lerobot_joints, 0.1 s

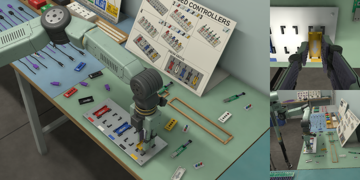R joints 38 105 100 78 73 84 -91, 363 -585 52, 0 1 -100, -40 -92 -1, 23. Torso joints 604. Base. Camera -350 -854 1006, 66 28 -69, 39 -92 0
{"j1.pos": 38.4, "j2.pos": 104.6, "j3.pos": 99.9, "j4.pos": 77.9, "j5.pos": 73.5, "j6.pos": 84.0, "j7.pos": -90.7, "grip.pos": 19, "t1.pos": 604.4, "forward.pos": 0.0, "left.pos": 0.0, "turn_left.pos": 0.0}

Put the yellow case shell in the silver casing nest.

{"j1.pos": 38.5, "j2.pos": 104.4, "j3.pos": 99.9, "j4.pos": 77.6, "j5.pos": 73.8, "j6.pos": 83.5, "j7.pos": -90.4, "grip.pos": 15, "t1.pos": 604.4, "forward.pos": 0.0, "left.pos": 0.0, "turn_left.pos": 0.0}
